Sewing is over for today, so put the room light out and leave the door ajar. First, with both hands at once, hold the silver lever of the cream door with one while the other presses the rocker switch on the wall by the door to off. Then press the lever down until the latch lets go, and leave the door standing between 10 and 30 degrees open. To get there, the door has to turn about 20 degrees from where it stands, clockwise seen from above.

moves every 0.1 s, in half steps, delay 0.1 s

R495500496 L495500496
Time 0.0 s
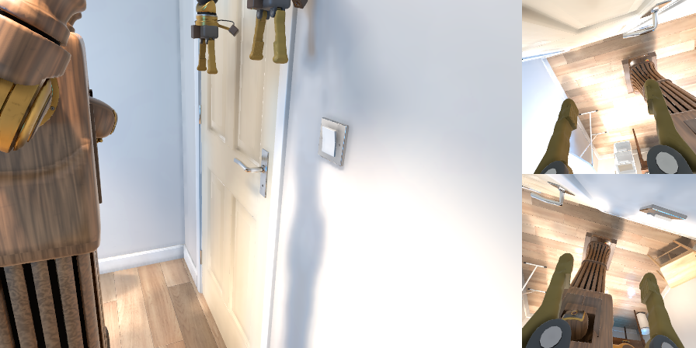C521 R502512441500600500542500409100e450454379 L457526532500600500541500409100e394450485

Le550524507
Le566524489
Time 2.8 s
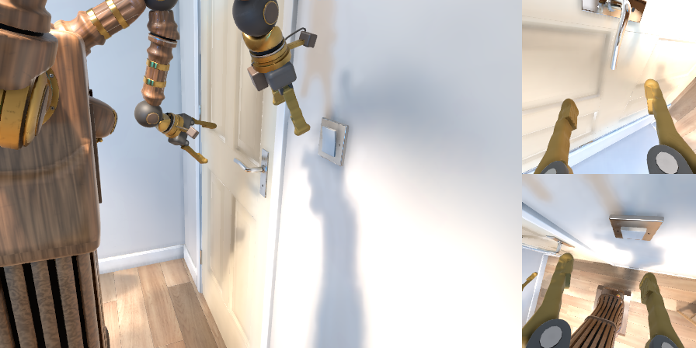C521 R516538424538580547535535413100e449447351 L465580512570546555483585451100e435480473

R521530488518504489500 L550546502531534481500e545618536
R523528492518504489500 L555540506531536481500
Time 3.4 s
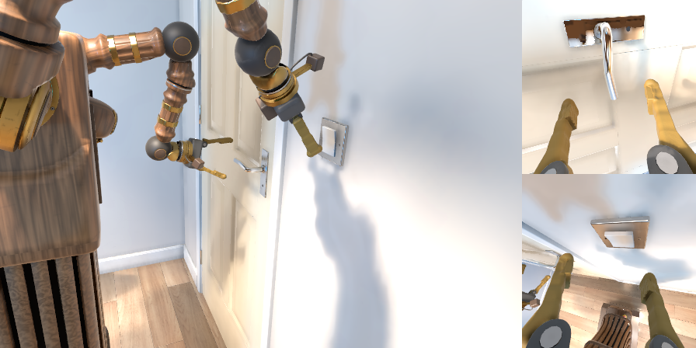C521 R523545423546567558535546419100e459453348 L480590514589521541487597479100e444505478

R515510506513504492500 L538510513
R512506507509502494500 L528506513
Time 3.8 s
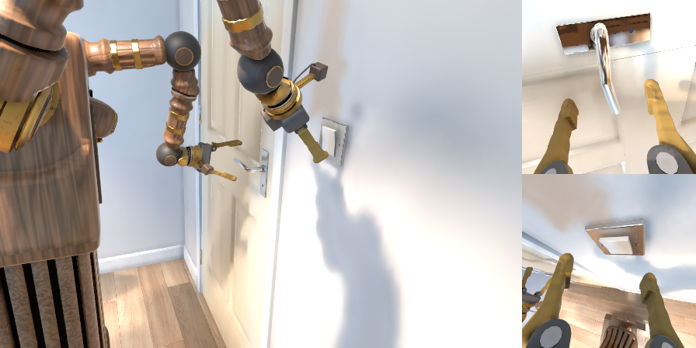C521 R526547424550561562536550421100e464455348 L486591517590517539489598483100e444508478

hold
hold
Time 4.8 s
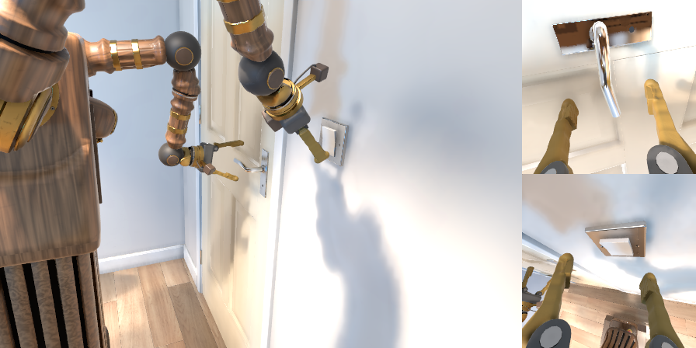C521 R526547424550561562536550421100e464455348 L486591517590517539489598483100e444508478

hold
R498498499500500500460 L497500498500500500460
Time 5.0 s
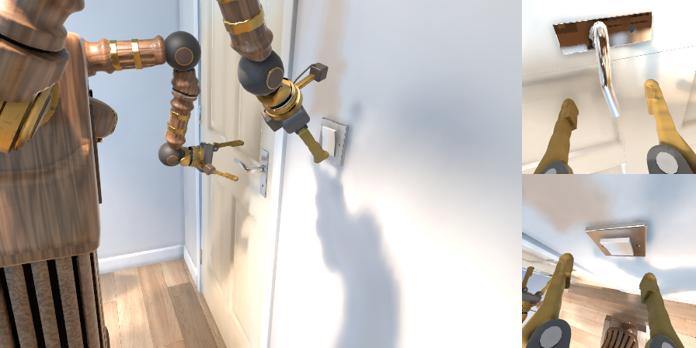C521 R526547424550561562536550421100e463455348 L486592517590518539489598483100e444508478

R502498501500500500460 L500502500500500500460
R509498504500500500460 L503506502500500500460
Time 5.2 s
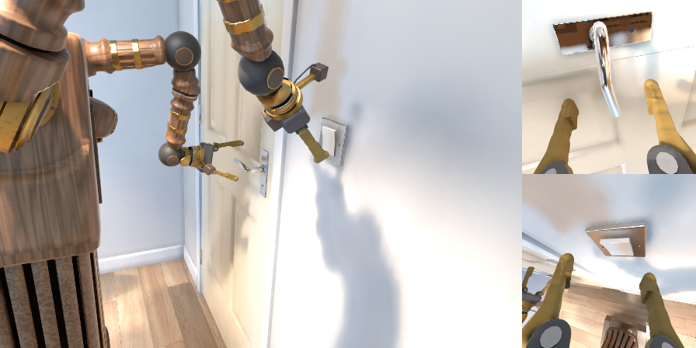C521 R526547424550561562536550421087e464456348 L486592517590518539489598483087e444508478

R514498508500500500460 L505508504500500500460
R517498507500500500460 L503508502500500500460
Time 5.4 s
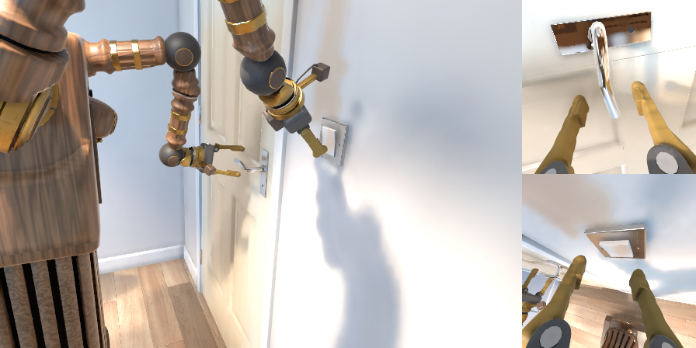C521 R528547425550561562536550421047e464456348 L487593517590518539488598483047e444509478

R515498506500500500460 L502504501501500498460
R512498504500500500468 L498500499501500498468
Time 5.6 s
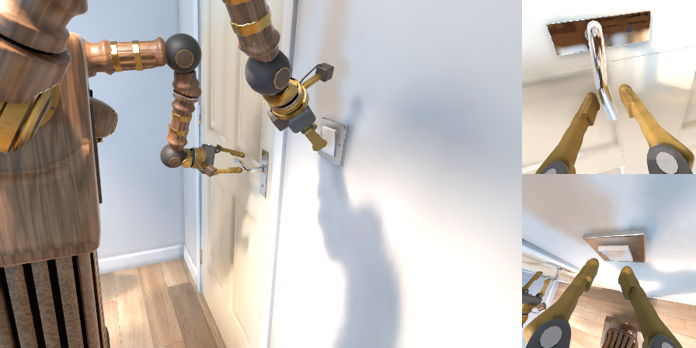C521 R529547426550561562536550421012e465457349 L488593518590517539489598483014e444510478

R508498503
hold
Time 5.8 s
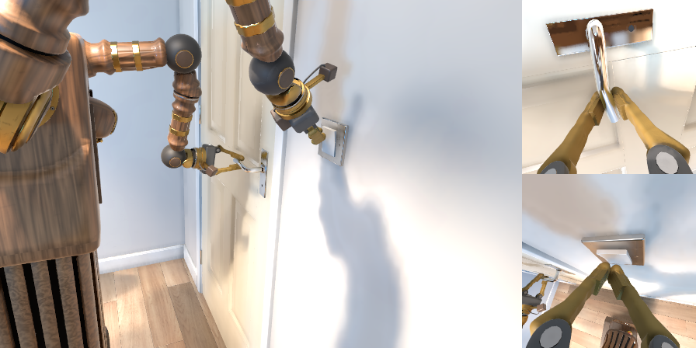C521 R531547426550561562536550421000e466457349 L488593518590517539489598483009e444510478

hold
hold
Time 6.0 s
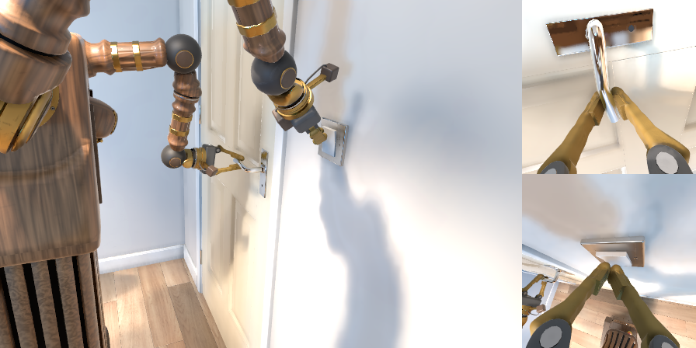C521 R531547426550561562536550421000e466457349 L488593518590517539489598483009e444510478

R503498502
R508498506
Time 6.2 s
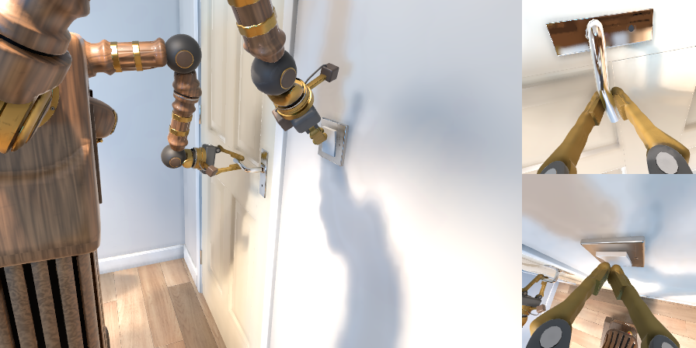C521 R531547426550561562536550421000e466458349 L488593518590517539489598483008e444510478

R512498507
R512498507
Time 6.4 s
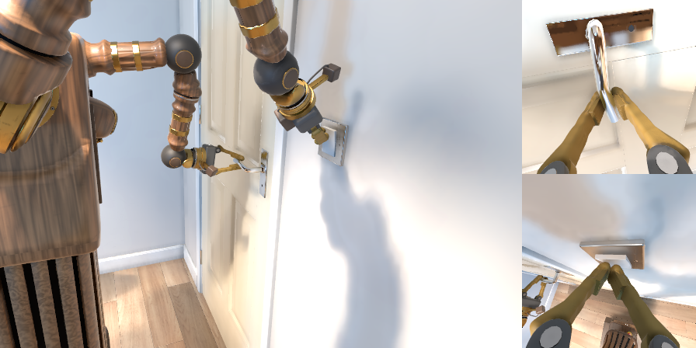C521 R533547427550561562536550421000e467458349 L488593518590517539489598483008e444510478

R509496504
R508498506
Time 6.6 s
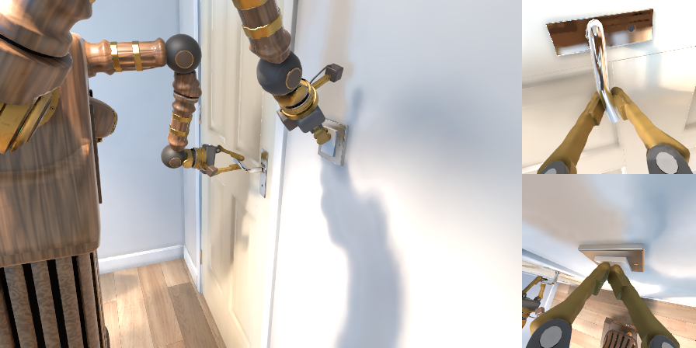C521 R534547428550561562536550421000e468459349 L488593518590517539489598483008e444510478

hold
hold
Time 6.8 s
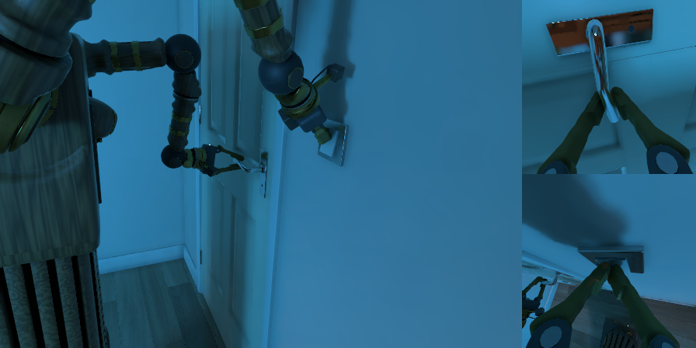C521 R534547428550561561536550421000e468459349 L488593518590517539489598483008e444510478

hold
R491498498 L495510496494500498500
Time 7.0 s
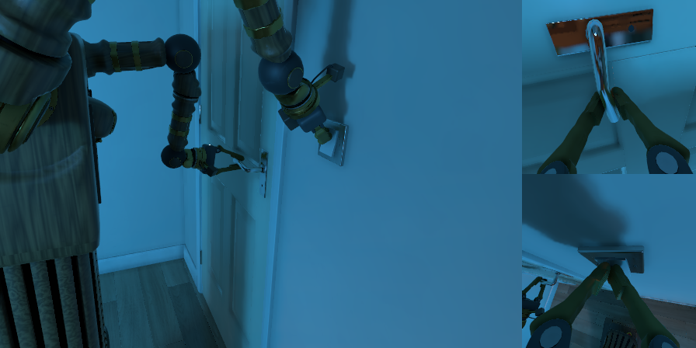C521 R534547428550561561536550421000e468459350 L488593518590517539489598483008e444510478

R477498491 L495518496488500496500
R459498482 L496530495479500492500
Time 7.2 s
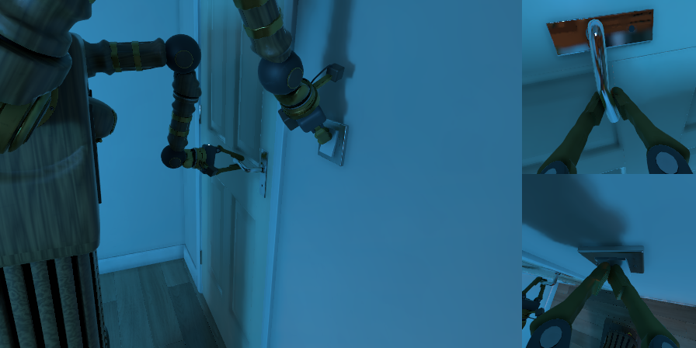C521 R533547427550561562536550421000e467458349 L488593518591516539491598481008e444510479

R442498474 L498538493468500489500
R436498473 L498544489461500486500
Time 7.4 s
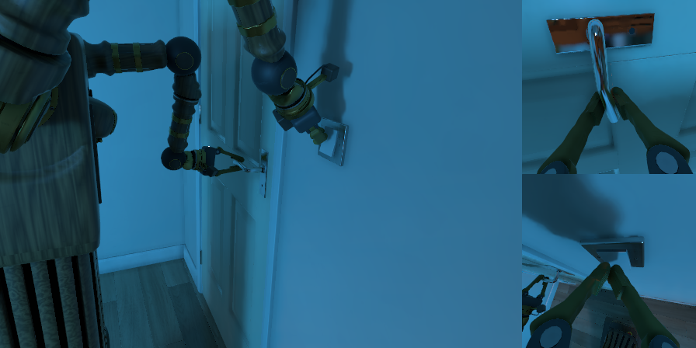C521 R529547425550561562536550421000e465457348 L488595517591515538495596473008e444512482

R437498474 L499546487457500484500
R442500474 L502546484456500482500
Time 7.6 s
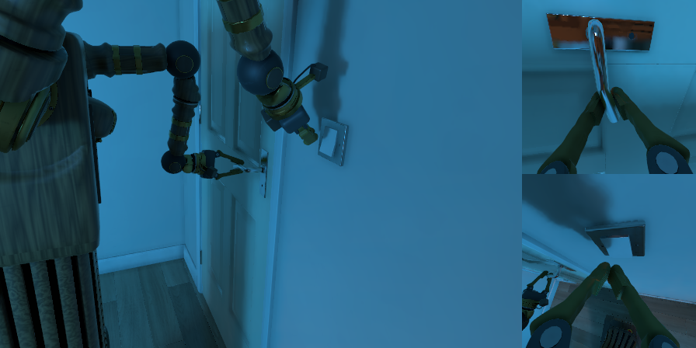C521 R523546423550561562536550421000e462454347 L488598517592515536500592462008e443515485

R449500478 L503546480455502484500
R459500482 L504542478456502485500
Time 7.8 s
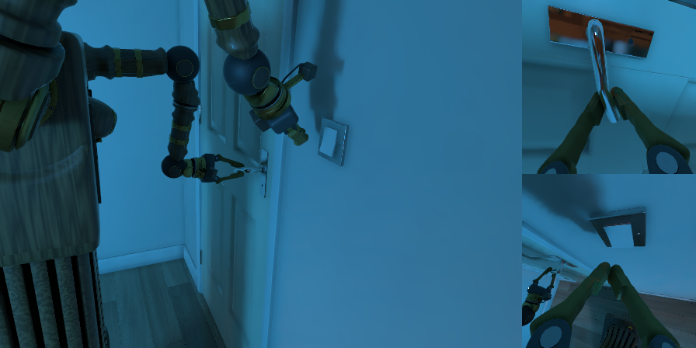C521 R519547421550561562536550421000e460453346 L489601516593513534506587451008e442518488

R468500486 L504540478459502485500
R477500491 L504534478465502487500
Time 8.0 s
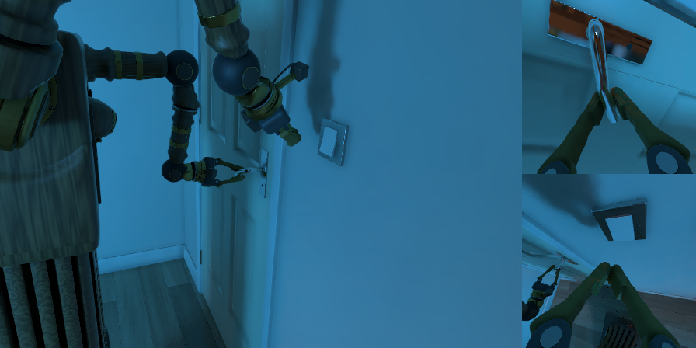C521 R516547419550561562536550421000e458452346 L489603515594512533510580441008e441521491

R485498494 L503528480473502493500
L496522482482504497500
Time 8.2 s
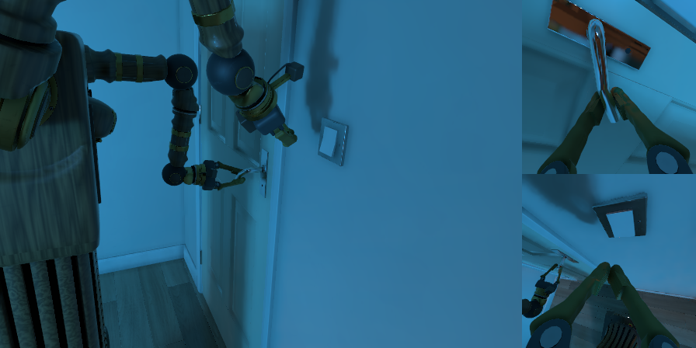C521 R514547419550561562536550421000e457451345 L490605514594511532513575435008e440523492

L490518483
L477516481494506501500
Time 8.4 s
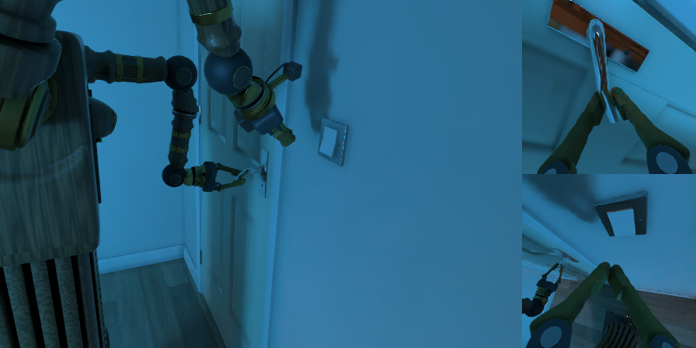C521 R514547419550561562536550421000e457451345 L490605514594511531513573433008e440523493

L467514478496506502500
L452512474499510504500
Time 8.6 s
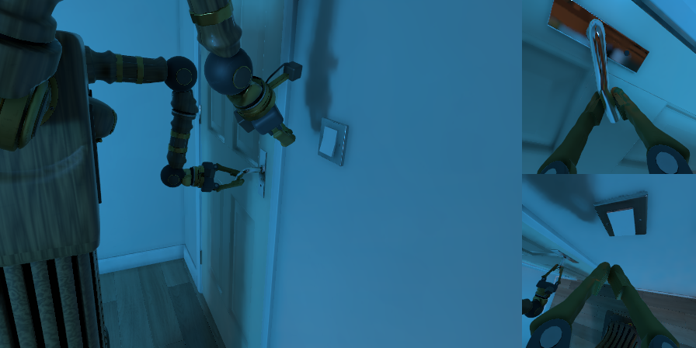C521 R514547419550561562536550421000e457451345 L488605513595511529513572432008e440523493

L440508473505512506500
L431502476516512509500e499512502
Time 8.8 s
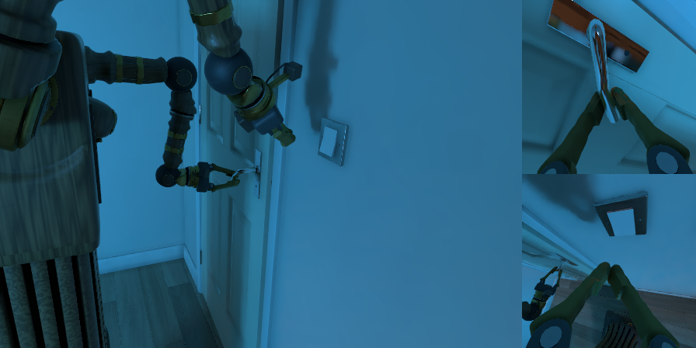C521 R514547419550561562536550421000e457451345 L483605511596512527510573432008e440524493

L423494480526514512500
L417490484534514515500
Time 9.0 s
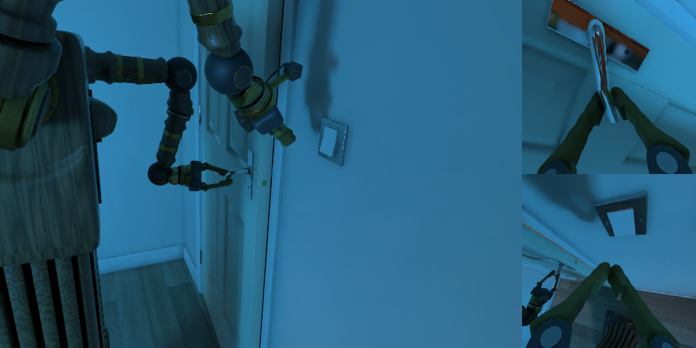C521 R514547419550561562536550421000e457451345 L477604510596512524506577437008e439524493

L413486486540516517500
L412482487543514516500
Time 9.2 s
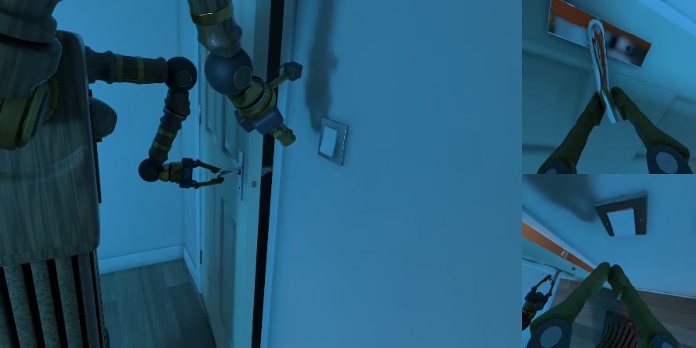C521 R514547419550561562536550421000e457451345 L470602509597514521500584445008e440523492

L414480489545514513500
L417480491545514513500e495510506
